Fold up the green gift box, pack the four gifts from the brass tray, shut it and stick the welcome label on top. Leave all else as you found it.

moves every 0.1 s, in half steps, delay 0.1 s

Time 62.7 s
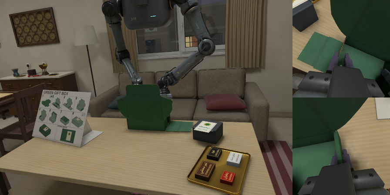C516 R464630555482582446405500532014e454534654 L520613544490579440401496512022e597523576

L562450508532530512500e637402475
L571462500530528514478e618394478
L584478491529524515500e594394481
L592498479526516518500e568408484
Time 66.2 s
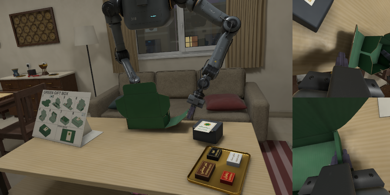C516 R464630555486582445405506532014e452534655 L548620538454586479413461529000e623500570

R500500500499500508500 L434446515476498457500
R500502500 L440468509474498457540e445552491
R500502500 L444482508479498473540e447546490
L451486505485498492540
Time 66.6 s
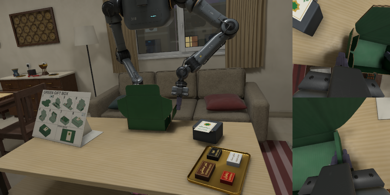C516 R465630554482582446405500532014e454534653 L535608541482591463405494532000e617505569

R500502500498500501500 L456492504486500502540
L454498502485500505540
L452510499488500505529
L446520496491500505500
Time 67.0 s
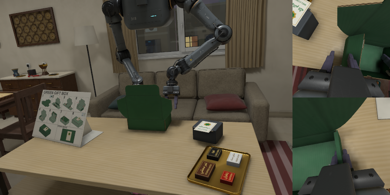C516 R464630554482583447406501533014e454534653 L524607542485587452405500531058e607513568

L451532495491500505500
L463540497493500504500
L479534500494500502500
L490526498494500502497e473514499
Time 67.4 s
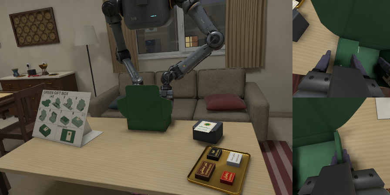C516 R464630554481583447406500533014e455534653 L514614541482583447405499531066e597519569

L495524497
L495524494500500500494
L498524494
L500522494500500500492
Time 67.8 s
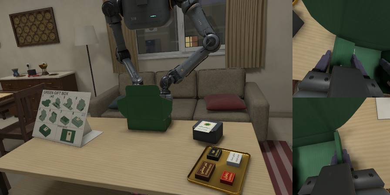C516 R464630554482583447405500533014e455534653 L513618540481582446405499532064e594521569

L503522495
L505526493500500500483
L511536491
L508546491501502502486
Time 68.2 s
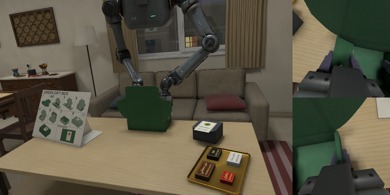C516 R464631555481583448406499533014e455534653 L514620539483582445405501531043e593521570

R496500501500500500500 L496500501500500500500
L490500503498500501508
L490502501500500506500
hold
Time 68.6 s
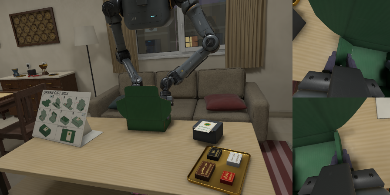C516 R463631555482584449406499533014e454534653 L514620539484582445405502531035e593522570

hold
hold
L502502499
L500498497502502509500
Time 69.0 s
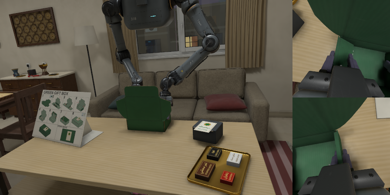C516 R464631555481584449406499533014e454534653 L513620539483582446405501531044e593522570

L500494497506504519503
L500492497508504528500
L497494500509502532503e534478497
L497500500508502525500
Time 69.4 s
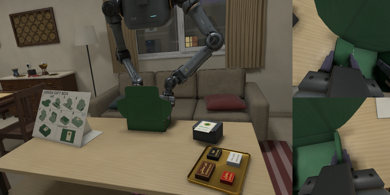C516 R464631555481584449406500533013e455534653 L513619539466580450407481532051e601518570

L499508498
L497512500500500500500
L496512501
L497512500500500497500
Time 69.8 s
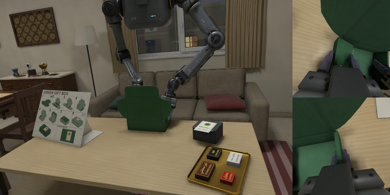C516 R464631555481584449406500533013e455534653 L513620538463579452408477532051e601518570

L497512500498500491500
L497512500495500485500
L497512500495500485500
L499514498495500485500
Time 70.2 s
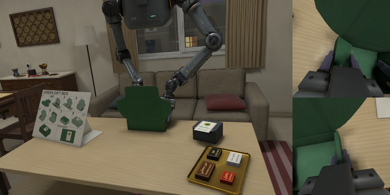C516 R464631555481584449406499533013e455534653 L513622538469581450407484533051e598520570

L497514497495500485492
L499512496495500488500
L500512497498500494490
L502514496499500496500
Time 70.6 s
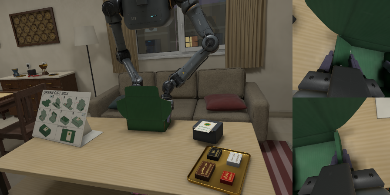C516 R464631555481584449406499533014e455534653 L512625538476582447406494533051e593522570

L502514496
L497512497499500498490
L500510497497500497500
L502506499
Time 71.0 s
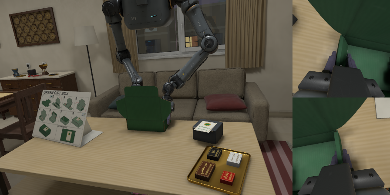C516 R463631555481584449406499533014e454534653 L514627537478582446406497533034e592523571

L506506498500500497500
L509508495
L510506494497500497500
L512504495496500493495
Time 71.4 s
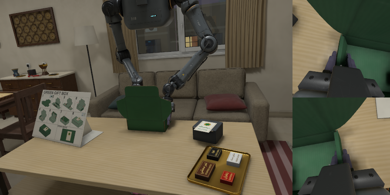C516 R464631555482584449406500533014e455534652 L515628536480582446406498533033e591523571

L515502495493500480500
L516500494491498474485
L513496494494498481500
L512494495e494496490
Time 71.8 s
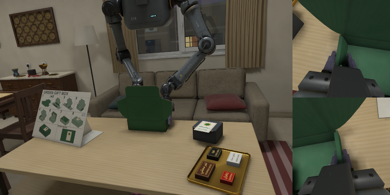C516 R465631555482584449406500533014e455534652 L516628536488581443406510533035e588524571

hold
hold
hold
L505502496498498491490
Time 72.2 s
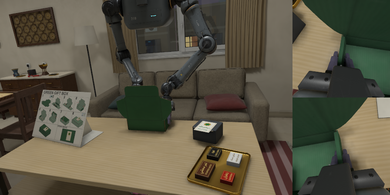C516 R464631555482584449406500533014e455534652 L517627536488581443406510534024e589523570

L505502496498498491490
L505502496498498494490
hold
L503502500498498494490
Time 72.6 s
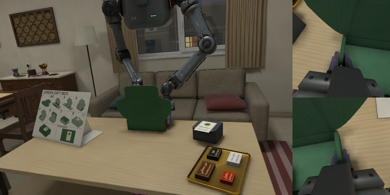C516 R464631555482584449406500533014e455534652 L517627535489581443406511533018e589523570

L502502499498500494491
L502502499498500494491
L502500499499498496491
L500500500499498496492
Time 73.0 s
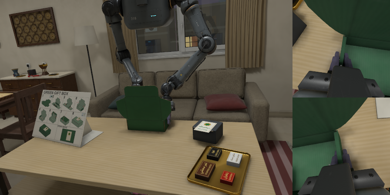C516 R464631555482584449406500533014e455534652 L517627535490581442407512534016e588523570

L500502500499498496492
L500502500499500496492
hold
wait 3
R500500500498500501506 L500510500499498496506
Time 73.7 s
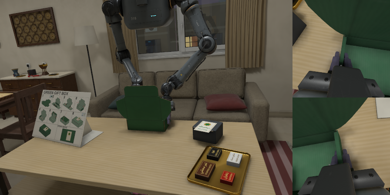C516 R464631555482584449406500533014e454534653 L517627535489581442407512534016e588523570

L500518500
L500520500
R500500500498500501510 L500526500
R500502500497500503508 L500530500498500494506
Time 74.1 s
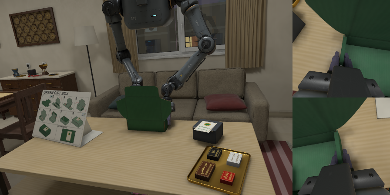C516 R464631555482584449406500533020e455533652 L517629535489581442406511533018e588524570

R497506500496500501500 L501528502
R496508501 L498524501500500503500
R494512500496500501500 L496522501501500510500
R494512500 L496520501500502516500
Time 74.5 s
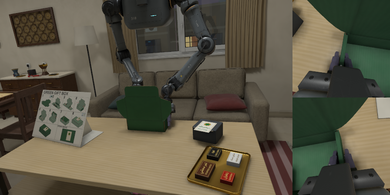C516 R464631554482583448406500533022e455533652 L517631535489583445406509532017e587524571

R493514501494500502500 L494520500499502517506
L499518498496502511500
R493516501497502503500
hold
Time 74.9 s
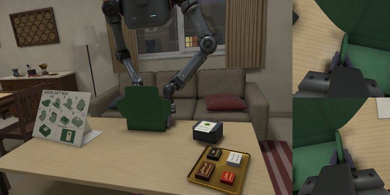C516 R464631554482583447406501533022e455533653 L516631536482583448405500532017e590523572

hold
hold
hold
L500518497494504502506
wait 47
R494510500494500502514 L500512497494502502520
R494504500 L500506497
R494500500 L500500497
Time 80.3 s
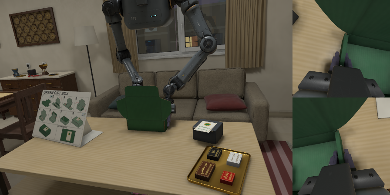C516 R464631554482583447406501533022e455534653 L516631536482584448405500532016e590523572

R496492501 L500490500
R498470507498500501500 L505452509496502501500e528480487
R502448512 L510414518500500500500e553464479
R506440513500500500500 L520406514503494497500e558462485
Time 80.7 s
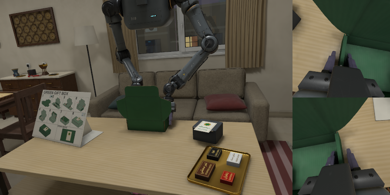C516 R464627555481582446406500533036e454533655 L517626537482583447406500533036e594522570

R503442516503500500500 L531414508506486495500e552466493
R500450516 L551430496509470492500e547472502
R500458513502500499500 L574444482511454488500
R500462518 L586452477512444487500
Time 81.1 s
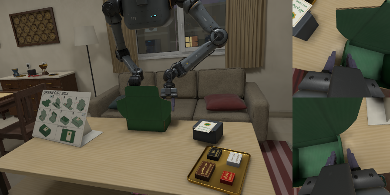C516 R464614558481583448406500533036e453532663 L524607538491586449402502521036e606514569

R497464524503502500500 L587456479512442487500
R495470528 L587460479511444491500
R494474526503500500500 L586460477509444498500
R493478529 L584460476504442505500
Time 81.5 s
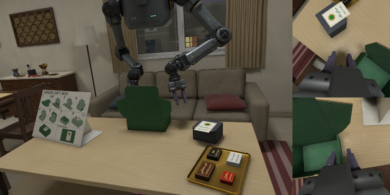C516 R464606563482584449406500534036e452530670 L544597534518590460403511479036e613515582

R494480526502500499500 L584464476502440509500
R492482528503500497500 L586462471500438516500
R492480528503500500500 L591462468497434521500
R493478529503500500500 L595462466495432522500
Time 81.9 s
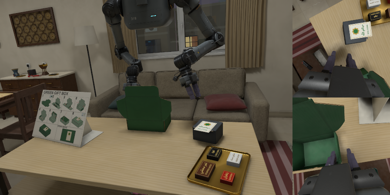C516 R463601569483585451406500533036e449528676 L563588529527593474421506439036e608521608

R494478526 L595462466495432522500
R494486518502500499500 L564474477495452515500
R498496507 L525490489497480505500
L505496493497496500500
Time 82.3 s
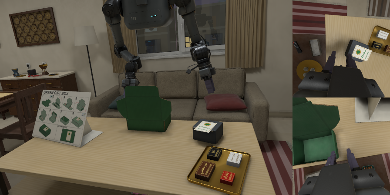C516 R461596575483586452406500533036e448525681 L581581524521596484457494410036e587529621

hold
hold
hold
B499501499
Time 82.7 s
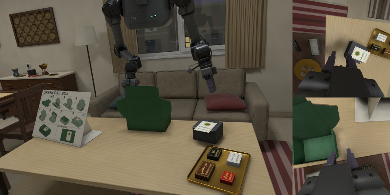C516 R461596575483586452406500533036e448525681 L582580523521596483459493409036e587529621

B498504494
B495509485
B492516475
B490522465
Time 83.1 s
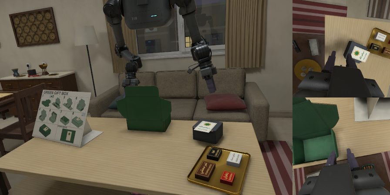C516 R462596577482586453406500535036e451525683 L581580522521596483457493410036e589529619

B488527456
B485532449
B483537442
B482540436
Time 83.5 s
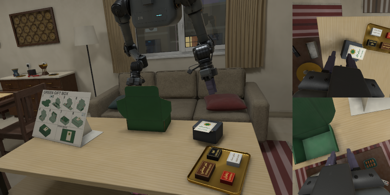C516 R468596584476586455412500547036e471525691 L579581514519596480445493417036e599529610

B481543430
B480546427
B479549424
B479550422
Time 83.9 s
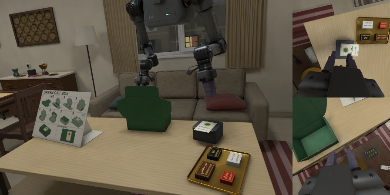C516 R479596595468586461424500565036e505525698 L574581503514596477429493430036e614529592

B479549421
B479549422
B480548424
B481546427
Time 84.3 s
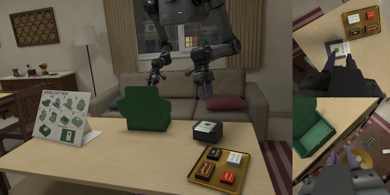C516 R495597603459586470442500581036e545525698 L564581491508596474414493449036e625529568

B481543431
B482539437
B484535444
B486531451
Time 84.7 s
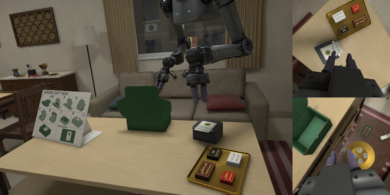C516 R511597607454586480461500592036e579525689 L554581483502596473405494469036e629529545

B488526458
L498500501 B490520467
B492512476
B494506486
